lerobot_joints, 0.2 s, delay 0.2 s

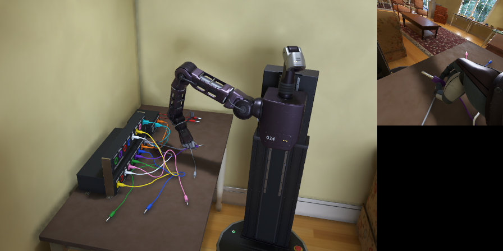R joints 13 116 -113 103 24 59 34, 24 -409 66, -21 37 -91, 86 50 0, 1, tips 15 30 90, 15 50 91, 5 37 53, -8 36 47, -18 35 43. Torso joints 630. Base. Camera 1499 91 1054, -82 -30 -48, -35 94 1
{"j1.pos": 12.6, "j2.pos": 116.1, "j3.pos": -112.9, "j4.pos": 102.7, "j5.pos": 23.5, "j6.pos": 58.6, "j7.pos": 34.5, "grip.pos": 1, "thumb_x.pos": 15.1, "thumb_y.pos": 30.0, "thumb_z.pos": 89.7, "index_x.pos": 15.1, "index_y.pos": 50.1, "index_z.pos": 91.0, "middle_x.pos": 5.4, "middle_y.pos": 37.3, "middle_z.pos": 53.0, "ring_x.pos": -8.4, "ring_y.pos": 36.4, "ring_z.pos": 47.1, "little_x.pos": -18.1, "little_y.pos": 34.7, "little_z.pos": 42.6, "t1.pos": 630.5, "forward.pos": 0.0, "left.pos": 0.0, "turn_left.pos": 0.0}

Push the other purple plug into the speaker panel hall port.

{"j1.pos": 12.5, "j2.pos": 116.3, "j3.pos": -112.4, "j4.pos": 103.1, "j5.pos": 23.4, "j6.pos": 58.2, "j7.pos": 34.7, "grip.pos": 0, "thumb_x.pos": 17.8, "thumb_y.pos": 48.4, "thumb_z.pos": 78.7, "index_x.pos": 19.4, "index_y.pos": 32.4, "index_z.pos": 78.9, "middle_x.pos": 5.5, "middle_y.pos": 36.8, "middle_z.pos": 53.2, "ring_x.pos": -8.5, "ring_y.pos": 36.6, "ring_z.pos": 47.0, "little_x.pos": -17.6, "little_y.pos": 34.2, "little_z.pos": 42.8, "t1.pos": 630.5, "forward.pos": 69.7, "left.pos": 5.8, "turn_left.pos": 6.9}
